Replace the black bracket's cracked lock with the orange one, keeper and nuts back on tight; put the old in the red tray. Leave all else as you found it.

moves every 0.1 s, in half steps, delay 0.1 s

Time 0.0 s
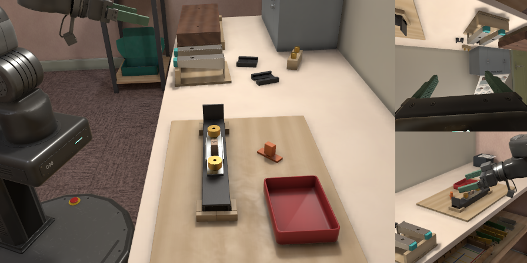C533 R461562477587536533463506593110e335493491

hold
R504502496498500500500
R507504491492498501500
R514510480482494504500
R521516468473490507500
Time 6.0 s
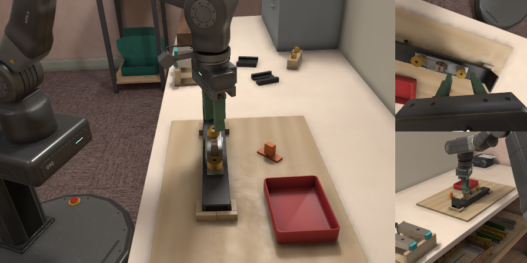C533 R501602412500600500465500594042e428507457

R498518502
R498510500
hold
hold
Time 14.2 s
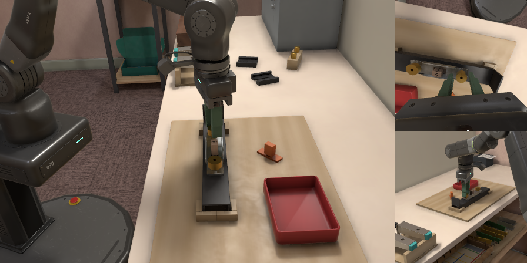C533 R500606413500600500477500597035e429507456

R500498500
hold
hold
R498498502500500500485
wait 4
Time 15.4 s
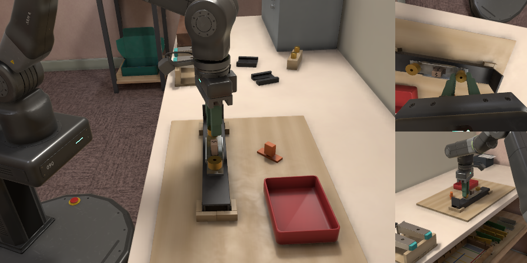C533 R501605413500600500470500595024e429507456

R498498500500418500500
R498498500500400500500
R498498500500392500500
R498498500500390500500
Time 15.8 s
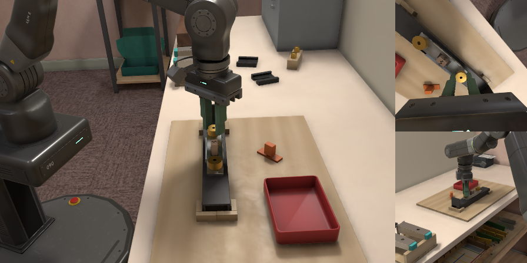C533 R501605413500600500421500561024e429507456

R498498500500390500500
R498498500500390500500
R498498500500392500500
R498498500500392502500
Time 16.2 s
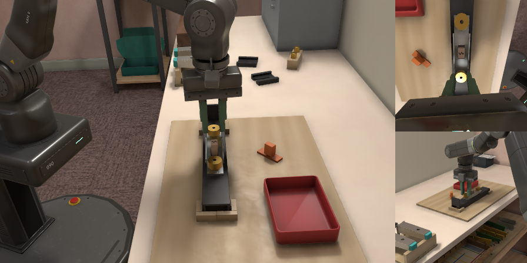C533 R500605413500600500402500482024e429507457

R498498500500390502500
R498498500500390500500
R498498500500390500500
R498498500500390502500
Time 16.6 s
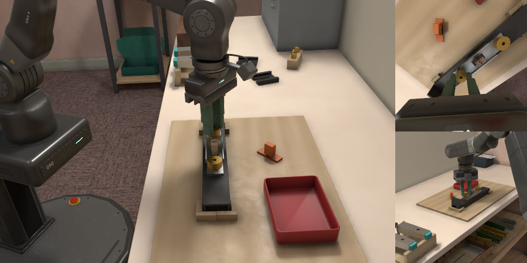C533 R500605413500600500456500410024e428507457

R498498500500390502500
R498498500500390500500
R498498500500390500500
R498498500500390502500
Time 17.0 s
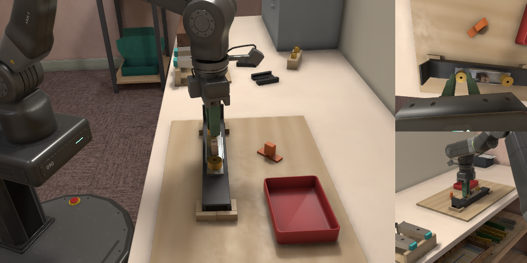C533 R500605413500600500528500404024e428507456

R498498502500390502500
R498498502500390500500
R498498502500390500500
R498498502500390500500
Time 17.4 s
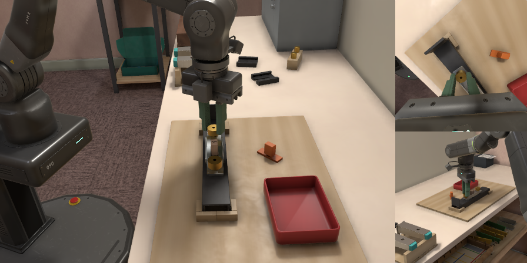C533 R500605413500600500594500466024e428507456

R498498502500392500500
R498498502500392500500
R498498502500390500500
R498498502500392500500
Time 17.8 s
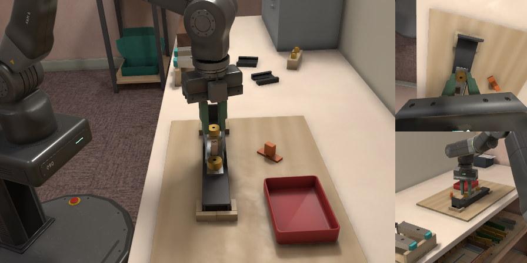C533 R500605413500600500593500537024e429507456

R498498502500410500500
R498498502500432500500
R498498502500460500500
hold
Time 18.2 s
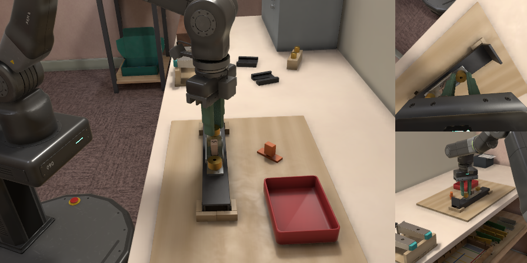C533 R501605413500600500553500585024e429507456

hold
hold
R498498502500500500511
hold
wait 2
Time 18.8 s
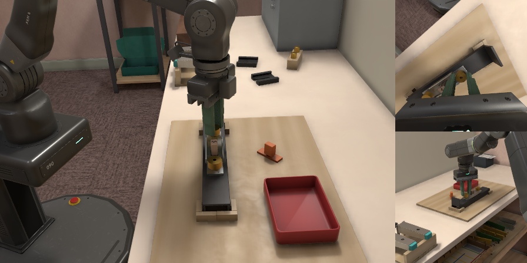C533 R501605413500600500552500585035e429507456

R498498500
hold
R498498500500516500500
R498498500500542500500
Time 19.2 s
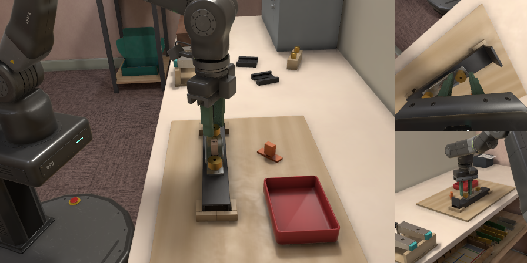C533 R500605413500600500557500582035e429507456

R498498500500568500500
R498498500498592500500
R498496500498604500500
R498496502500608500500
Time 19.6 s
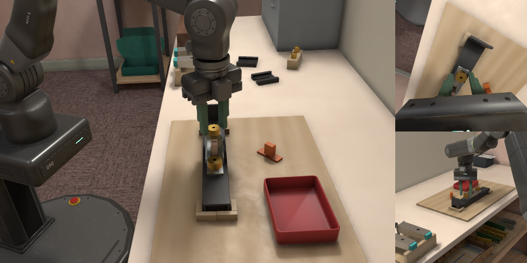C533 R500605413500600500591501541035e429507456

R498496500500610500500
R498498500500610500500
R498500500500610500500
R498500500498610500500
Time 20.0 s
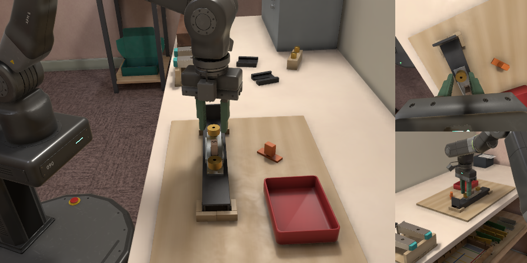C533 R500605413500600500592501460035e429507456

R498498502498610500500
R498498502500610498500
R498498500500610498500
R498500500500608500500
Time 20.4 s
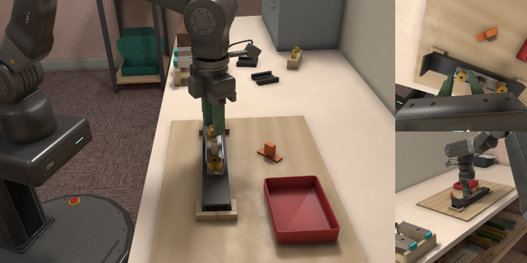C533 R500605413500600500532500405035e428507457

R500500500500608500500
R500498500500610500500
R498498500500610500500
R498498502500610500500
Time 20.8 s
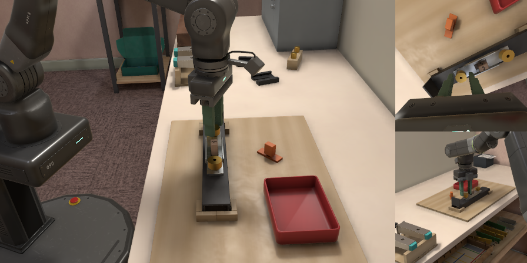C533 R500605413500600500451500413035e429507456

R498500502500610500500
R498500500498610500500
R498498500498610500500
R498498500500610498500
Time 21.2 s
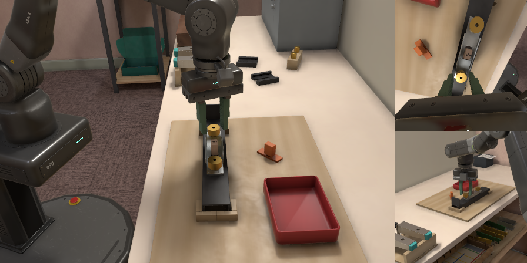C533 R500605413499600500402499478035e429507456

R498500500500608498500
R498500500500608500500
R498500502500610500500
R498500500498610500500
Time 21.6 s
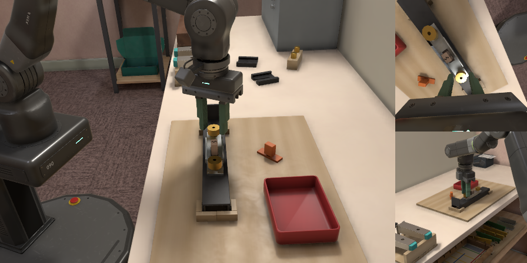C533 R500605413499600500418499557035e429507456

R498500500498600500500
R500500502500580498500
R498500502500552498500
R498500500500524500500
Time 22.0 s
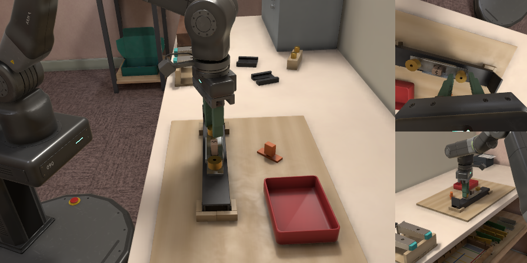C533 R500606413500600500472500596035e429507456

hold
hold
hold
R498498500500500500485
hold
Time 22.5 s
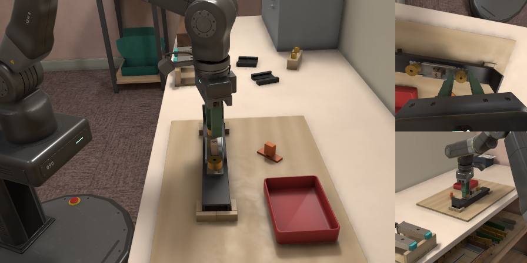C533 R500606413499600500478500598035e429508456

hold
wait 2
R498498500500498498494
R498498500500484498500
R498498500500460500500
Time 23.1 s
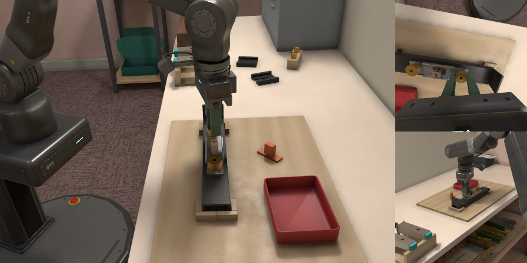C533 R500606413500600500477500597024e429507456

R498498500500432500500
R498498500500408500500
R498498500500396500500
R498498500500392500500
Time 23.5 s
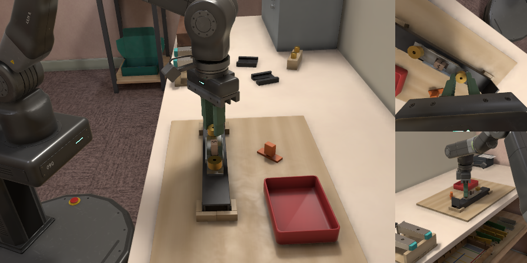C533 R500606413500600500427500569024e429507456

R498498500500390500500
R498498500502390500500
R498498500502390500500
R498498500500390502500
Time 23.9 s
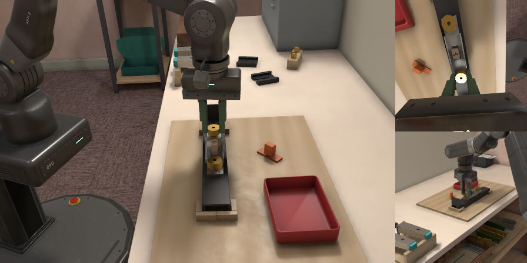C533 R500606413500600500400500492024e429507456

R498498500500390502500
R498498500500390502500
R498498500500390500500
R498498500500392500500
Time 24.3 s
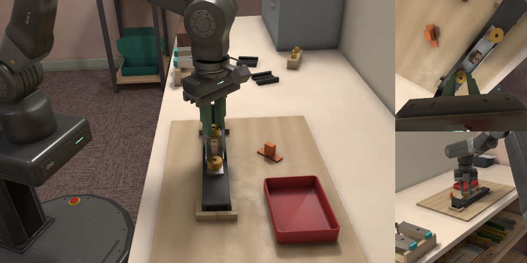C533 R500606413500600500439500421024e428507456

R498498500500392502500
R498496500500390502500
R498498500500390502500
R498498500500390500500
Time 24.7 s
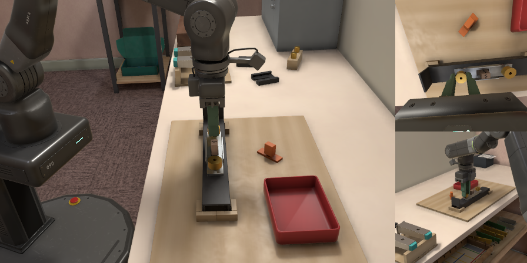C533 R500606413500600500507500400024e429507456

R498498500500390500500
R498496500500390500500
R498496500498390500500
R498496500498390500500
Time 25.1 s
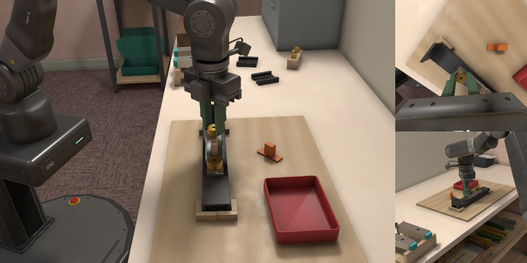C533 R500606413500600500579500439024e429507456

R498496500500390502500
R498496500500390500500
R498496500500390500500
R498496500500390500500
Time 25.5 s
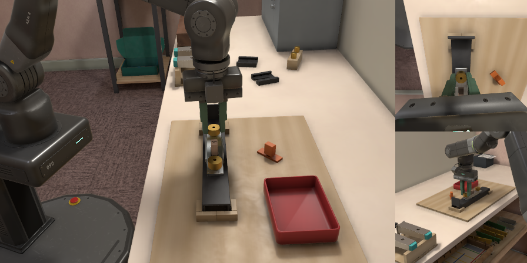C533 R500606413500600500596500528024e429507456

R498496500500402500500
R498496500500420500500
R498496500500446500500
R498496500500476500500
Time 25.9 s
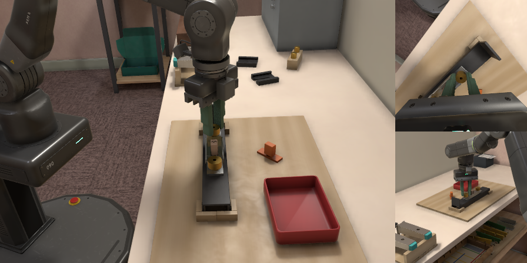C533 R500606413500600500557500582024e429507456

hold
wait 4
R498494498
hold
hold
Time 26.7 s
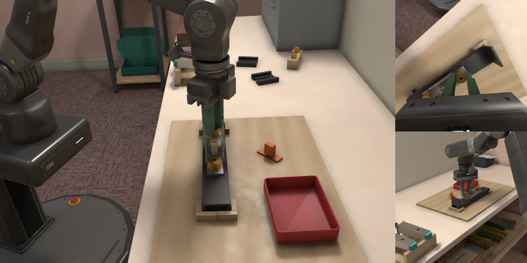C533 R500605413500600500553500585024e429507456

hold
R498494500498500500511
hold
R498494502500500500500
hold
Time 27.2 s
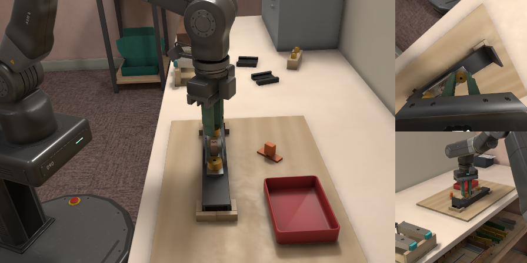C533 R500605412500600500553500585024e429507456

hold
hold
R500502500500514500500
R498500500500540500500
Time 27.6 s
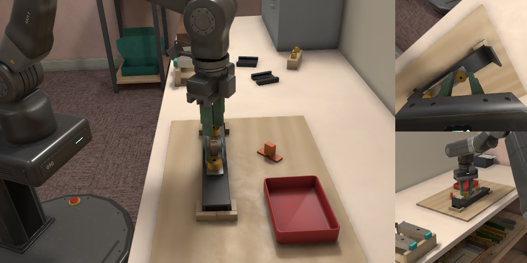C533 R500605412500600500553500585035e428507456

R498498500500568500500
R498496500500592500500
R498496500500606500500
R498496500498610500500
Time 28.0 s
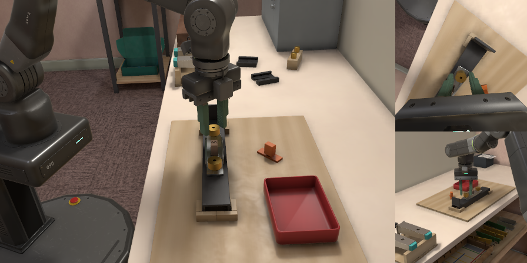C533 R500605412500600500586500551035e429507456

R498498502498610500500
R498498502500608500500
R498498500500608500500
R498500500500610500500
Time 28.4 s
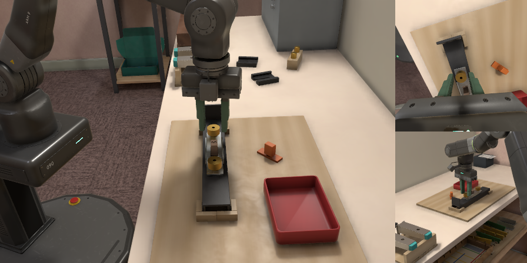C533 R500604413500600500596500470035e428507456

R498500500500610500500
R498498500498610500500
R498498500498610500500
R498498502500610498500
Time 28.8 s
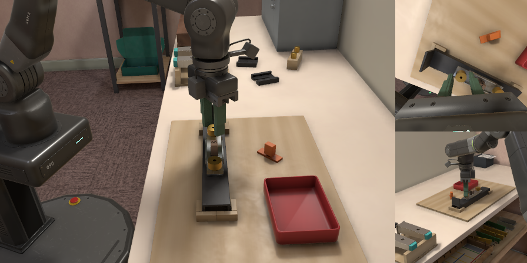C533 R500605412499600500542500409035e429507456

R498498500500610498500
R498498500500610500500
R500500500500610500500
R500500500500608500500
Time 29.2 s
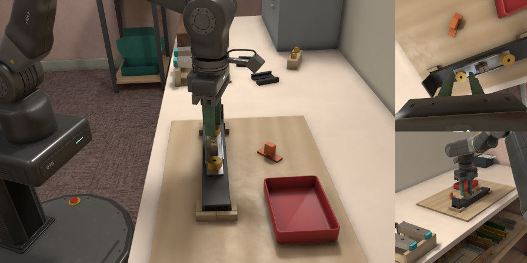C533 R500605412500600500451500413035e428507456

R498498502500608500500
R498498502500610500500
R498498500498610500500
R498500500498610500500
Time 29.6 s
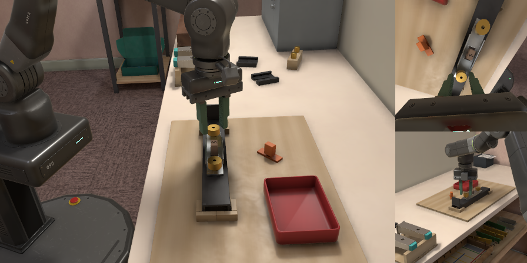C533 R500605412499600500405500467035e429507456

R498500502500610498500
R498500500500610498500
R498500500500610500500
R498502500500610500500
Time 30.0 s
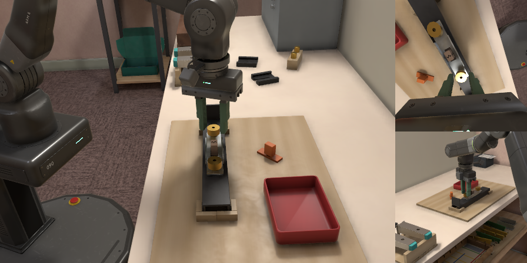C533 R500605412500600500418500557035e429507456

R498500500498598500500
R498500500498580500500
R500500502500552498500
R498498502500524498500
